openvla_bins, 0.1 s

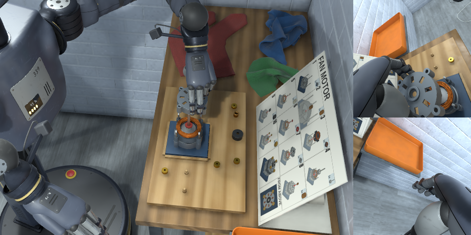R -196 213 821, 0 63 78, 92 30 -24, 96, tips 15 -12 123, 21 106 124, 4 106 125, -13 107 122, -28 104 102. L 45 -52 1146, 1 63 78, -14 -77 63, 78, tips 16 2 125, 24 -91 125, 7 -91 125, -10 -43 56, -22 -42 51. Camera 1049, 0 -63 -78

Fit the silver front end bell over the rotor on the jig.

128 128 128 128 128 128 255 128 128 128 128 128 128 128 128 128 128 128 128 128 128 128 126 133 128 127 128 129 168 128 128 128 128 128 128 128 128 128 128 128 128 128 128 128
